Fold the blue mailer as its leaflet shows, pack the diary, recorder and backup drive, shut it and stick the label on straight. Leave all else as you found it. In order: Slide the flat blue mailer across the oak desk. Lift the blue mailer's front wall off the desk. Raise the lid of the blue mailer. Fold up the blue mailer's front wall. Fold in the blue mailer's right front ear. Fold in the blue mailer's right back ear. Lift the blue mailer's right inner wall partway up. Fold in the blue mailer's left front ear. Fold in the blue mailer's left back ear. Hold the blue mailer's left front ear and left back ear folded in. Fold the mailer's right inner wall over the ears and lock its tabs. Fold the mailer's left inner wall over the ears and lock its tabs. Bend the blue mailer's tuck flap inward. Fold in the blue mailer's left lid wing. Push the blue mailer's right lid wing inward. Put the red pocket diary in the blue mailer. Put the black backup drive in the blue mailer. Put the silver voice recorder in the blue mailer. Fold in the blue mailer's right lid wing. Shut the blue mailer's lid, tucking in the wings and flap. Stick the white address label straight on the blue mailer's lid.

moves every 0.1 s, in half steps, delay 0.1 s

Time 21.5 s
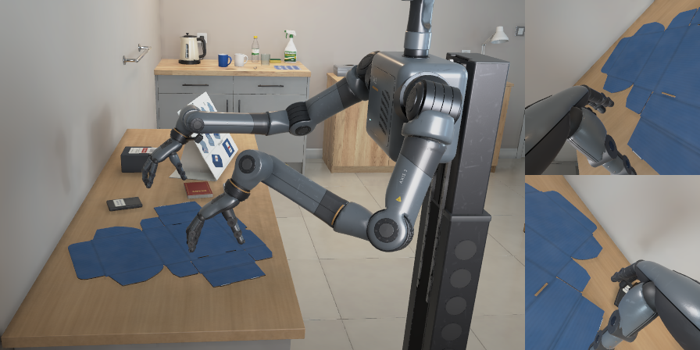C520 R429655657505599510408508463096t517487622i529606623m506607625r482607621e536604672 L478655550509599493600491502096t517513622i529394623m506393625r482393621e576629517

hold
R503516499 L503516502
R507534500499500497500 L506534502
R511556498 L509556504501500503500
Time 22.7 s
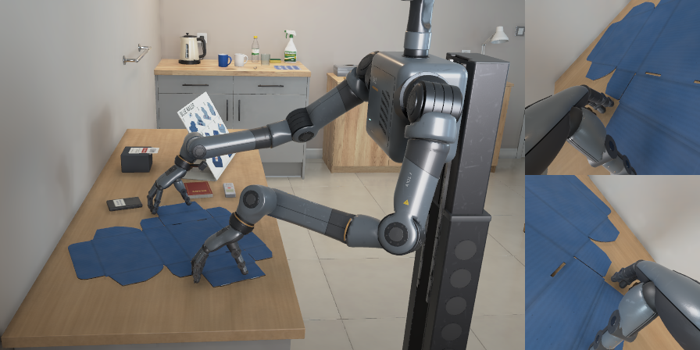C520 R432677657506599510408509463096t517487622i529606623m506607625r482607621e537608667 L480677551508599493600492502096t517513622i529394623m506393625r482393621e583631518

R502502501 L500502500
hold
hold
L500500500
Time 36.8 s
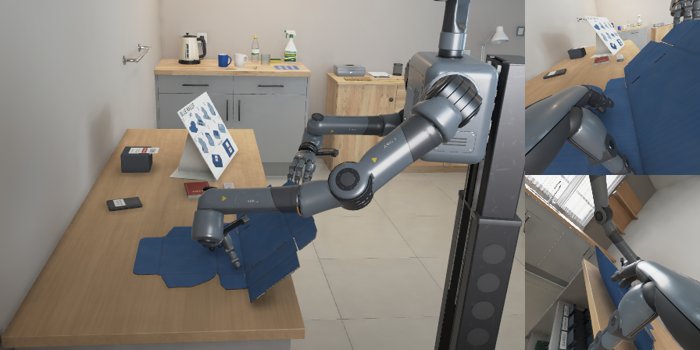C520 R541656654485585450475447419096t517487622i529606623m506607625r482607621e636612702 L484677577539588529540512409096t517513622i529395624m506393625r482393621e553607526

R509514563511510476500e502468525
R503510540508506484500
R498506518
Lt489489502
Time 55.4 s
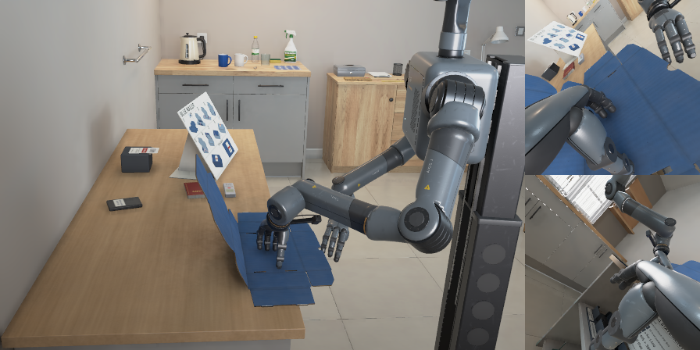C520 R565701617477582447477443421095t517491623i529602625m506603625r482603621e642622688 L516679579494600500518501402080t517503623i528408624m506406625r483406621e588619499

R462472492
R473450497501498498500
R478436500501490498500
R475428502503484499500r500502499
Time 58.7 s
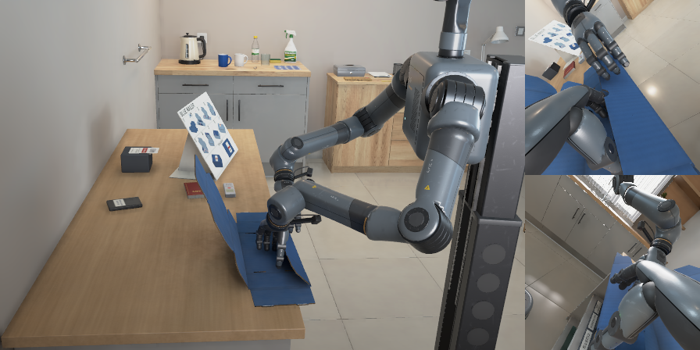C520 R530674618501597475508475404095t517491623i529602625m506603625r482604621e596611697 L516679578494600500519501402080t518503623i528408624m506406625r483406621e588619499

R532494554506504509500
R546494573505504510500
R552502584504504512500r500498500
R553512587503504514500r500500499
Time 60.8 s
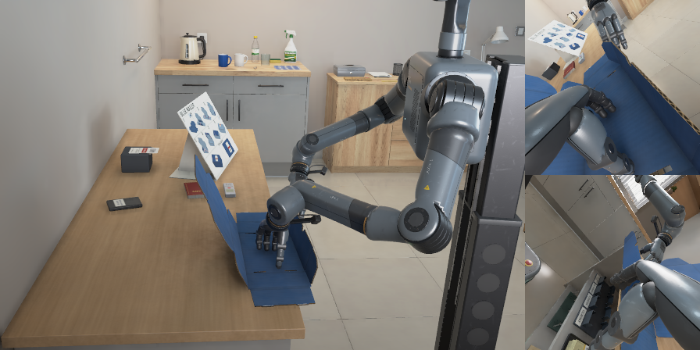C520 R534680650476596484503484401095t517491623i529602625m506603624r482603621e616603710 L516679578494600500519501402080t518503623i528408624m506406625r483406621e588619499

R482486481509532487500
R482486481507532486500r500501500
R478486483503534485500
R473488482501534484500
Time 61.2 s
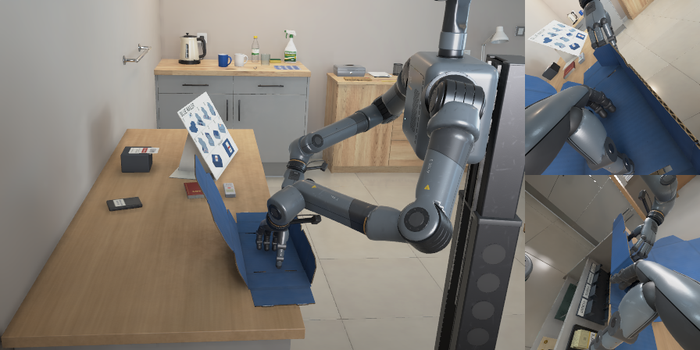C520 R531677646482598494483490402095t517491623i529602625m506603624r482602621e614602710 L516679578494600500519501402080t518503623i528408624m506406625r483406621e588619499

R470488483498534484500
R472488481498534484500
R478490469497532486500
R486494452497530491500m500501500
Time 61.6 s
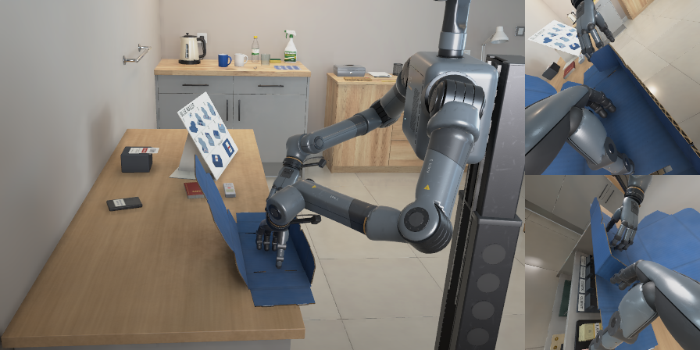C520 R525673643494600498455495411095t517491623i529602625m506602625r482603621e612606707 L516679579494600500519501402080t518503623i528408624m506406625r483406621e588619499

R499498440499524494500
R507500435501518498500i500502499
R506504454500510500500i500503499
R496504481
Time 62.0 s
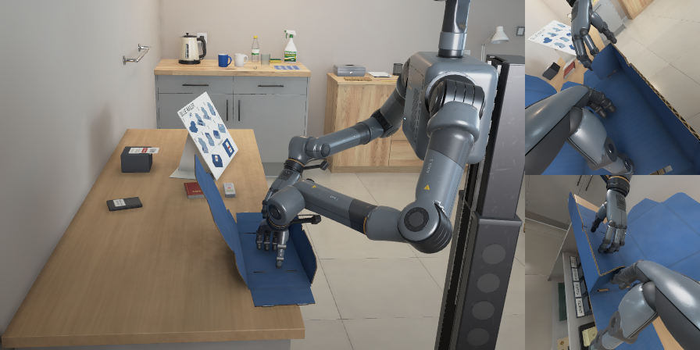C520 R525672631498600498439497421094t517491623i528601625m506603625r482603621e612614701 L516679579494600500519501402080t518503623i528408624m506406625r483406621e588619499

R475500520
R455496550500502500500i500504499
R450496565502508497500
R453498565502514494500i500501499
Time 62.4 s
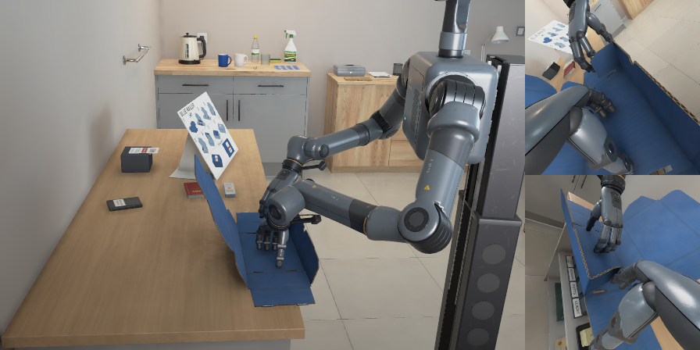C520 R521671634497600497437496422095t517491623i529602625m506603625r482603621e611613701 L516679578494600500519501402080t518503623i528408624m506406625r483406621e588619499

R461500556504522491500i500499500
R468502546505530489500
R469504540506534487500
R468506534506534487500
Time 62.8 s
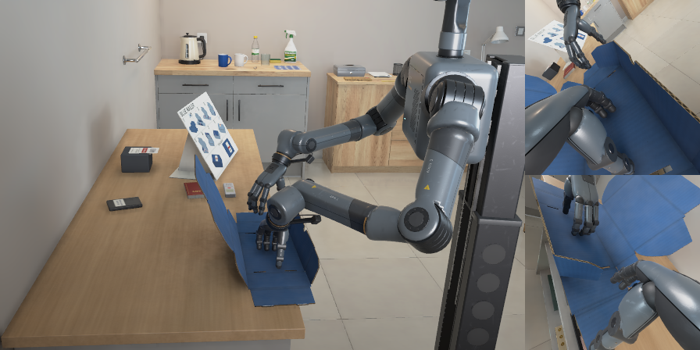C520 R514670646503600500425502433095t517491623i529603624m506603625r482603621e608611702 L516679578494600500519501402080t518503623i528408624m506406625r483406621e588619499

R458504520507532486500
R448502507505532484500
R437500494507532483500
R429498485507530483500
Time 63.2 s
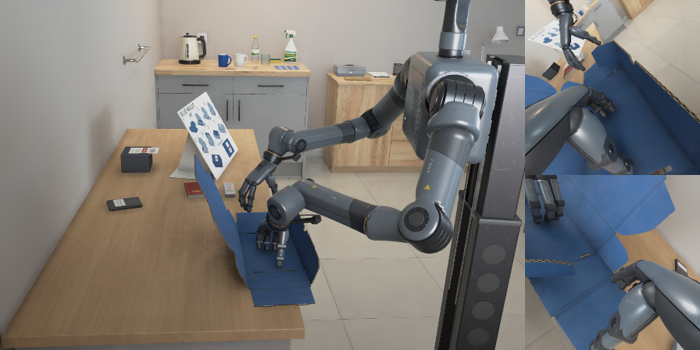C520 R508671651513599502413512452095t517491623i529602624m506603625r482603621e601613698 L516679578494600500519501402080t518503623i528408624m506406625r483406621e588619499

R425498480504528483500
R430500478503524485500
R454500487502514489500
hold
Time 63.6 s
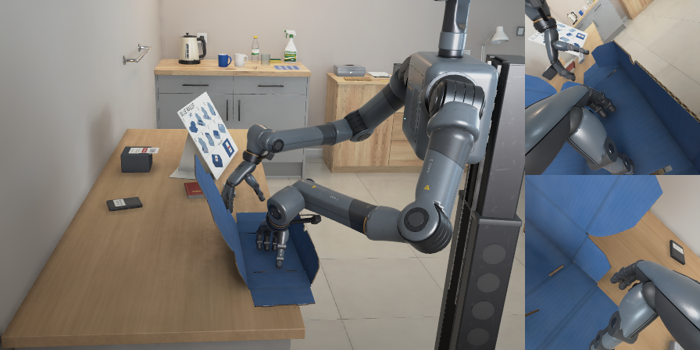C520 R492670648527596501407526475095t517491623i529602624m506603625r482603621e584613687 L516679578494600500519501402080t518503623i528408624m506406625r483406621e588619499

hold
hold
hold
hold
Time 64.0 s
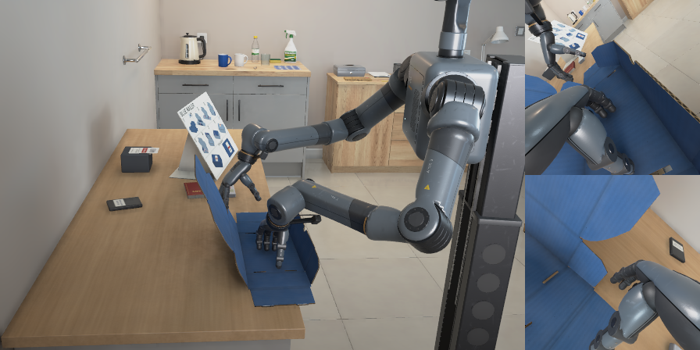C520 R491669647528596501407528476095t517491623i529602624m506603625r482603621e582612685 L516679578494600500519501402080t518503623i528408624m506406625r483406621e588619499

R494506498
R494508498
hold
hold
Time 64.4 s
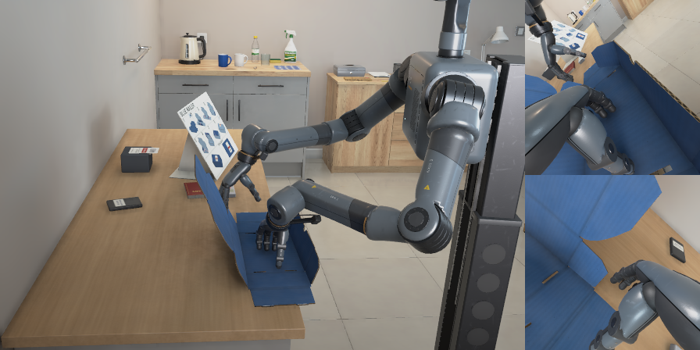C520 R490670647528596501407528476095t517491623i529602624m506603625r482603621e582612685 L516679578494600500519501402080t518503623i528408624m506406625r483406621e588619499

hold
R478504483495504497500
R463506466492504495500
R479506460489500495500
R508506462488494497500
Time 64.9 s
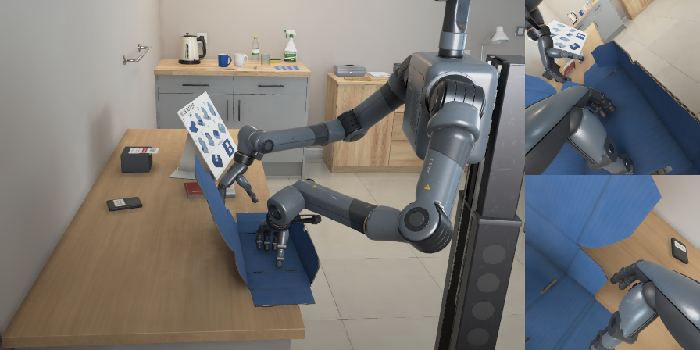C520 R487670643530595497407529477095t517491623i529602624m506603625r482603621e578612682 L516679579494600500519501402080t518503623i528408624m506406625r483406621e588619499

R538506475491488499500
R554504490493484503500
R556502498496480507500
R549502501497474512500
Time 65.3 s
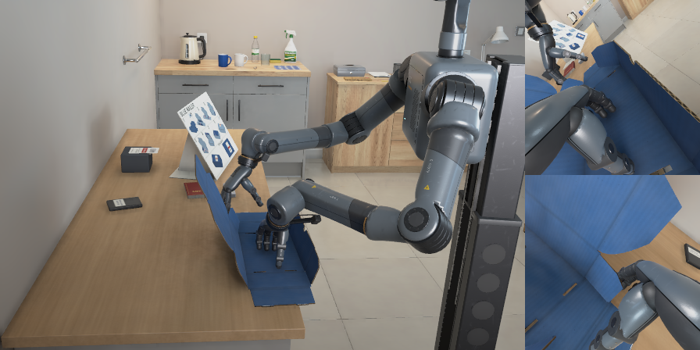C520 R494670637530595493409527468096t517491623i529603624m506603625r482603621e583614684 L516679578494600500519501402080t518503623i528408624m506406625r483406621e588619499

R538502496497472515500
R528502490498472518500
R526502479500476522500
R524504470501484524500
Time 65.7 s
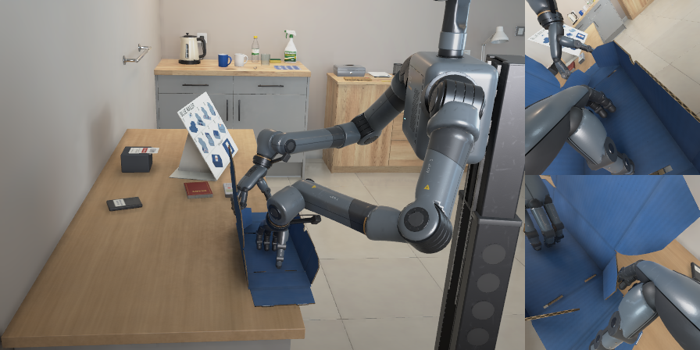C520 R503670637520598496415516450096t517491623i529603624m506603625r482603621e594616690 L516679579494600500519501402080t518503623i528408624m506406625r483406621e588619499

R522506459503498521500
R519506453505512518500i500499500
R512506448504524512500
R507508445503532507500
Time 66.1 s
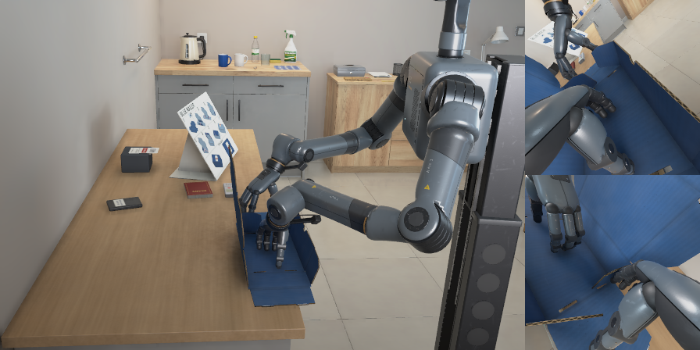C520 R508670629504600499415503448095t517491623i529602625m506603625r482603621e602621689 L516679579494600500519501402080t518503623i528408624m506406625r483406621e588619499

R502510446501538503500i500498501
R497512446500538500500i500497501
R496510445501538498500
R496510447501536498500i500498500
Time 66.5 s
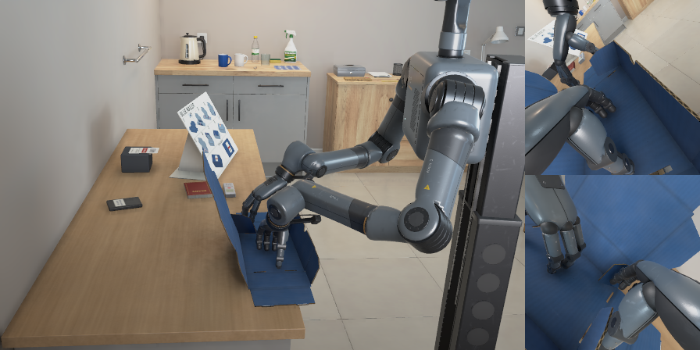C520 R510671618500600499404500472094t516490623i528599625m506603625r482603621e606629676 L516679579494600500519501402080t518503623i528408624m506406625r483406621e588619499

R496510455500530500500i500499500
R496508466500522500500t502500501i500498501
R495506482501512498500t502500500i500499500
R495506492501506498500i500499500
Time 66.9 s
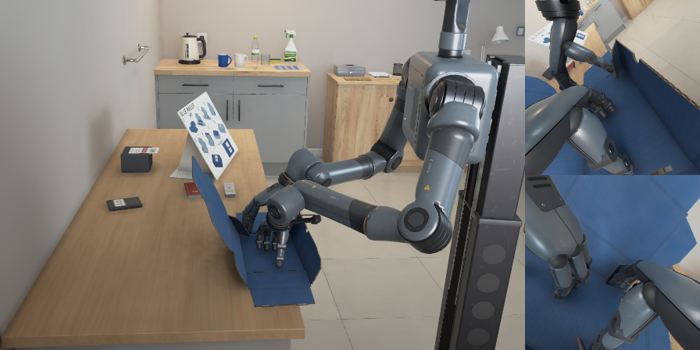C520 R510672609499600500400499493092t516491623i528596626m506603625r482603621e606632664 L516679578494600500519501402080t518503623i528408624m506406625r483406621e588619499

R494504498
Rt501500500i500499501
Ri500498501
R496504499i500501500
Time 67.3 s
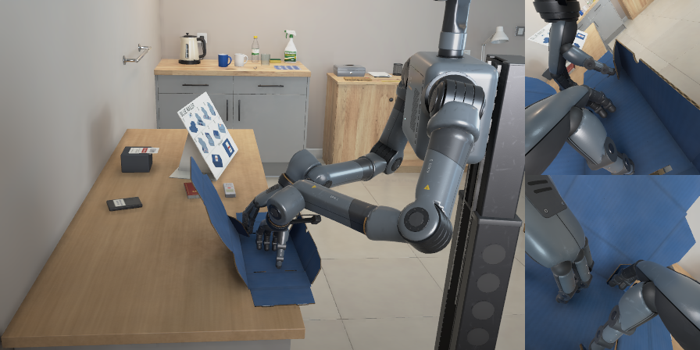C520 R510672608500600500400500496091t517491623i528595626m506603625r482603621e606632662 L516679578494600500519501402080t518503623i528408624m506406625r483406621e588619499

Ri500502499
Ri500504499
Ri500504499
Rt500499500
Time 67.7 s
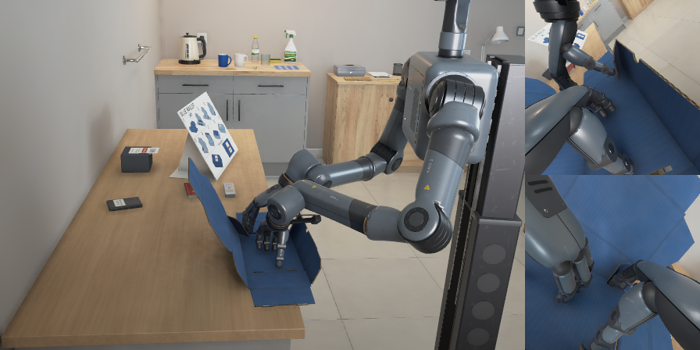C520 R510672608500600500400500496091t518492623i528595626m506603625r482603621e606632662 L516679578494600500519501402080t518503623i528408624m506406625r483406621e588619499

hold
Ri500502499
hold
hold
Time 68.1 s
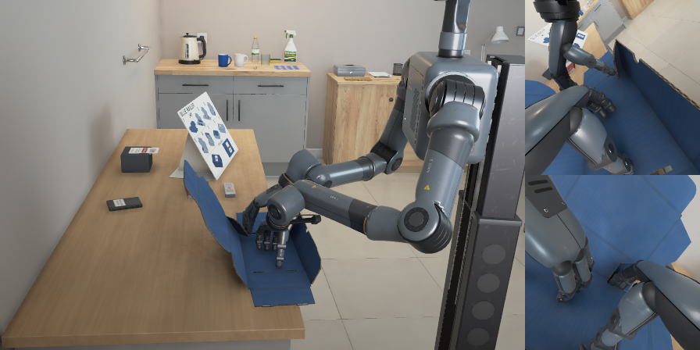C520 R510672608500600500400500496092t518491623i528597626m506603625r482603621e606632662 L516679578494600500519501402080t518503623i528408624m506406625r483406621e588619499

R493502510t500495498i500502500m500504500r500504500
R492502523500502500500t499494498
R489502546500504500500t499494498
R486500562500504500500i500502499e509494534
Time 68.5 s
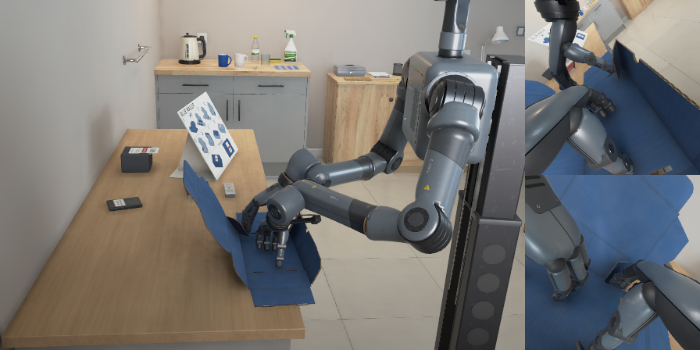C520 R510672610500600500400500496096t517488622i528599625m506606625r482606621e606632663 L516679578494600500519501402080t518503623i528408624m506406625r483406621e588619499

R486500569498504499500t500498499e507492540
R486500572501500498500i500504499
R487500563501490498500t500502501i501505499
R488496552501482498500
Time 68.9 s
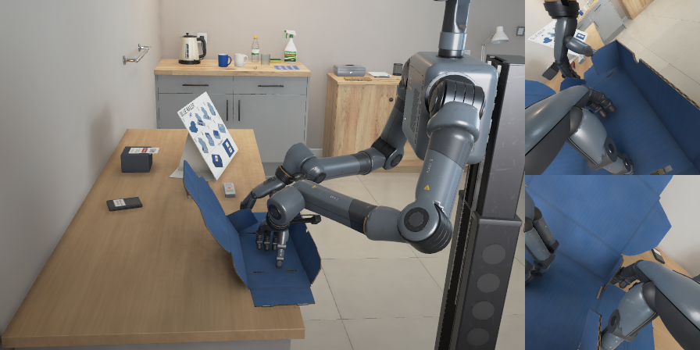C520 R508672625500600500400500498096t517484621i529602624m506607625r482607621e608631671 L516679578494600500519501402080t518503623i528408624m506406625r483406621e588619499

R491496539504472498500i500502499
R491494528504466498500
R494494524502464497500
R494494524503464495500
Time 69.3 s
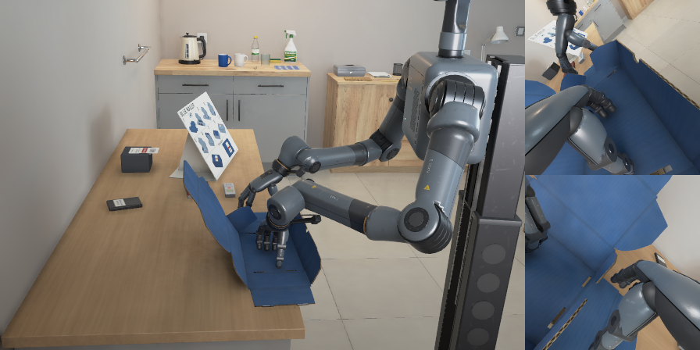C520 R507670634501600502402501479096t517487622i529603624m506607625r482607621e608626682 L516679578494600500519501402080t518503623i528408624m506406625r483406621e588619499

R494494524504462498500
R496496524504462498500
R507498522501464498500
R518498519499464502500
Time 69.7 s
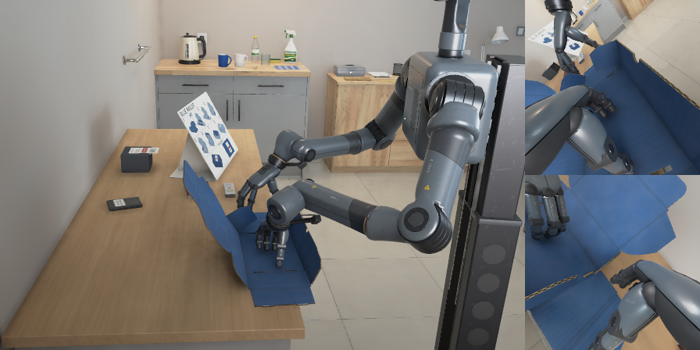C520 R507669639501600505412504452096t517487622i529602625m506607625r482607621e605620691 L516679578494600500519501402080t518503623i528408624m506406625r483406621e588619499

R527500518498464503500
R531500518498464503500
R532502516497464505500
R532502516497464505500
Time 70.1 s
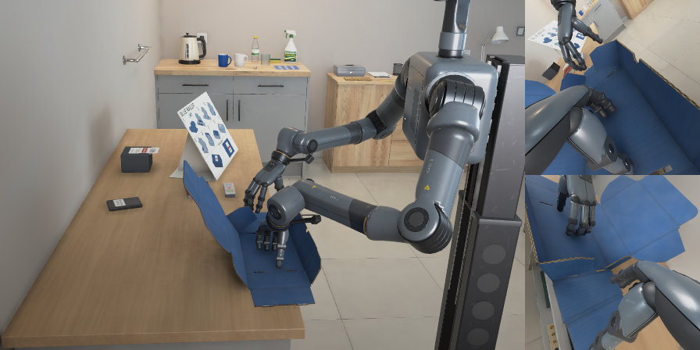C520 R513668643498600504429501430096t517487622i529602625m506607625r482607621e608613701 L516679578494600500519501402080t518503623i528408624m506406625r483406621e588619499

R531502515498464503500
R527502513498464503500
R525502514497464505500
R525502514497464505500
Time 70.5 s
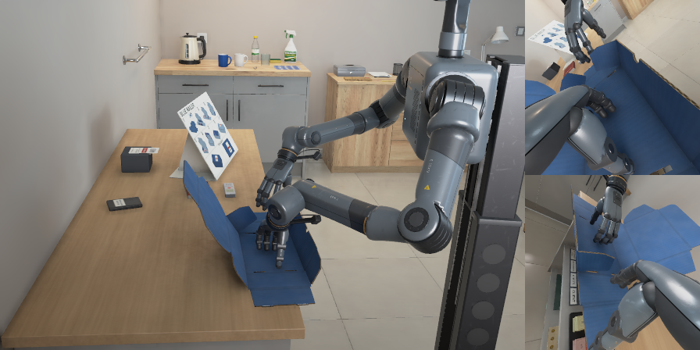C520 R521667646492600501450497413096t517487622i529602625m506607625r482607621e611605708 L516679578494600500519501402080t518503623i528408624m506406625r483406621e588619499

R526502515497466505500
R525504516494470506500
R525510524487476508500
R528516530479486510500
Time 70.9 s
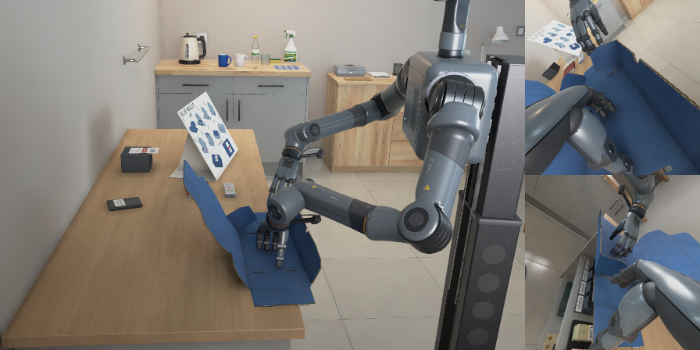C520 R527667649488599495474492404096t517487622i529602625m506607625r482607621e613600712 L516679578494600500519501402080t518503623i528408624m506406625r483406621e588619499

R532520535472494510500
R531522540469498511500
R530522539466500511500
R527520535468500512500
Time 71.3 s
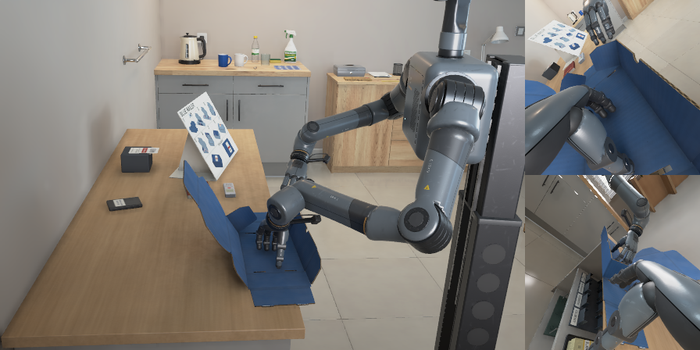C520 R534670656480595475482471406096t517487622i529602625m506607625r482607621e624600713 L516679578494600500519501402080t518503623i528408624m506406625r483406621e588619499

R515514522480500508500
hold
hold
hold
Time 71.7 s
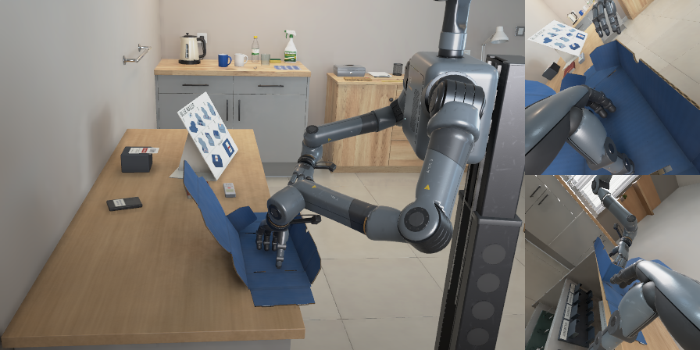C520 R539672660473588460484455412096t517487622i529602625m506607625r482607621e630604709 L516679578494600500519501402080t518503623i528408624m506406625r483406621e588619499

hold
hold
R497500498
R498500499
hold
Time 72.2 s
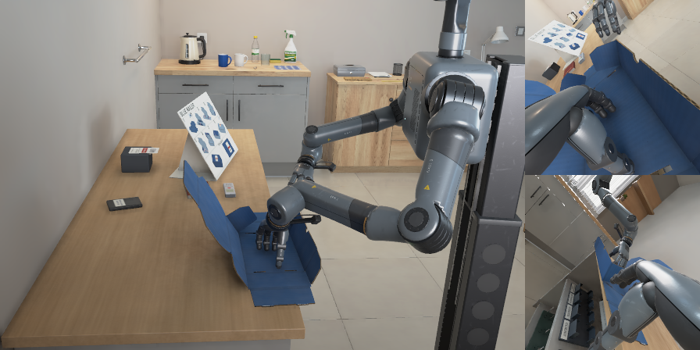C520 R539672660474588461484456412096t517487622i529602625m506607625r482607621e630604709 L516679578494600500519501402080t518503623i528408624m506406625r483406621e588619499

hold
hold
R507522512485500505500
R516546523472502510500
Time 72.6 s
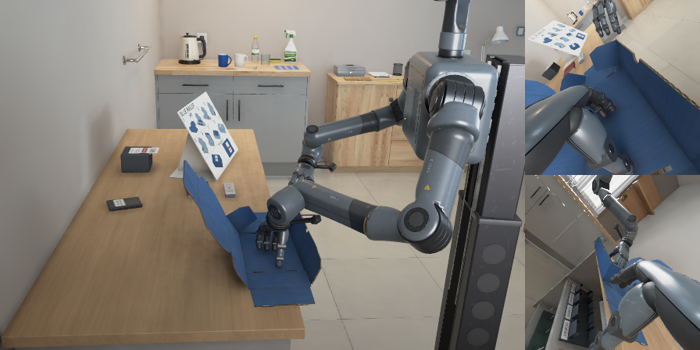C520 R539672660473587459485455412096t517487622i529602625m506607625r482607621e631604709 L516679578494600500519501402080t518503623i528408624m506406625r483406621e588619499

R514572523471506512500
R503590517475506510500e466558449
R492598505480500506500e433554449
R482594495484494502500e405544448
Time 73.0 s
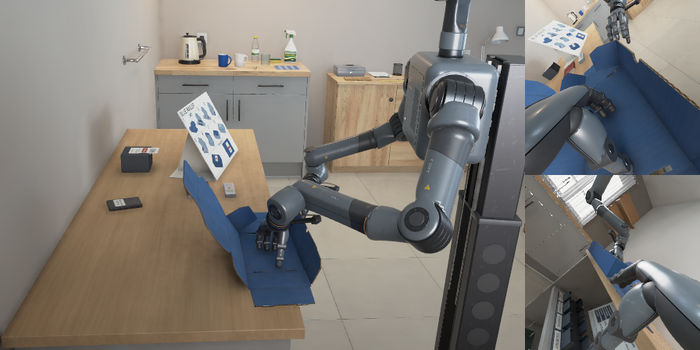C520 R542685664466576444486437423096t517487622i529602625m506607625r482607621e629615700 L516679578494600500519501402080t518503623i528408624m506406625r483406621e588619499

R469576489490492501500e396530451
R459552485496494499500e402514460
R459520483e439502477
R462488485
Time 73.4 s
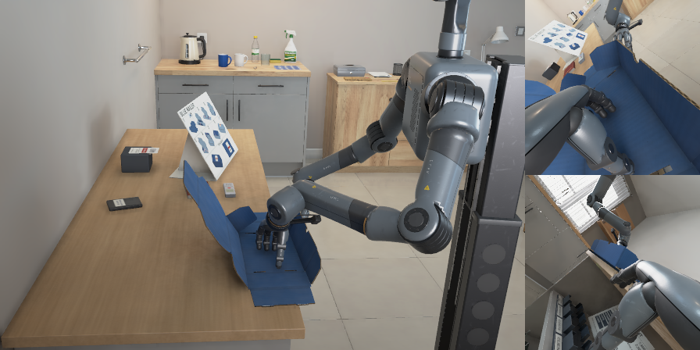C520 R535701661467569435492430429096t517487622i529602625m506607625r482607621e608622689 L515679579494600500519501402080t518503623i528408624m506406625r483406621e588619499

R471460490501498498500
R480440494501494498500
R485426490501486498500
R483422482501480498500
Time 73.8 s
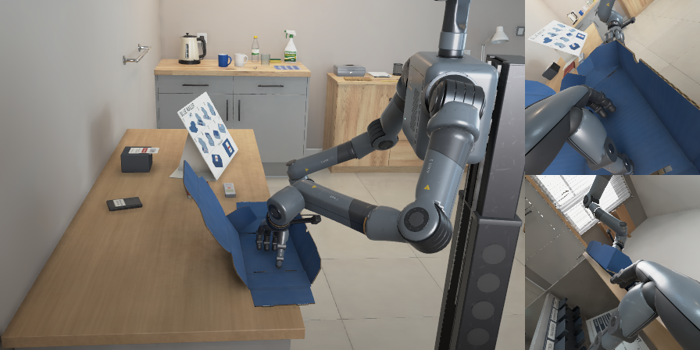C520 R531690659470570435494431428096t517487622i529602625m506607625r482606621e609621691 L515679579494600500519501402080t518503623i528408624m506406625r483406621e588619499

R485426471505476496500e499476531
R486430462506476494500e493476529
R488436452508480495500r500502499e495480523
R492444442510484495500
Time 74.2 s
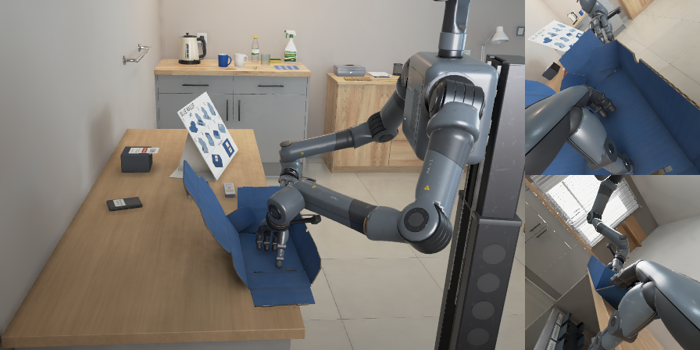C520 R529674652483573434505434425096t517487622i529602625m506605625r482607621e609616698 L515679579494600500519501402080t518503623i528408624m506406625r483406621e588619499

R495454435512488496500m500503499
R497466431514492497500
R501480441513496499500m500504499r500499500
R501488455509498501500t500501500
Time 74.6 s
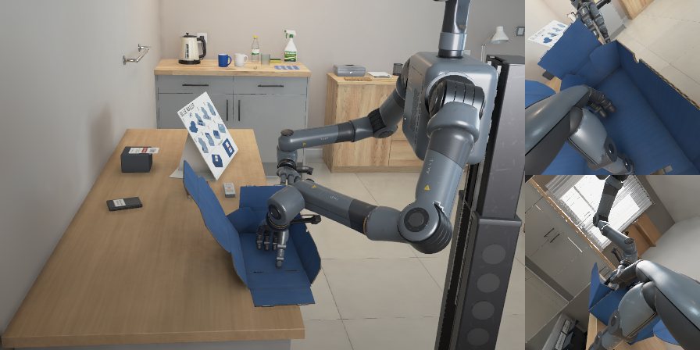C520 R529665639489580441509442419096t517486622i529602625m506605625r482608621e609613701 L515679579494600500519501402080t518503623i528408624m506406625r483406621e588619499

R501498491506500502500
R501502524507500500500m500504500
R505506554512500500500e512476525
R514508569516500501500e521468530
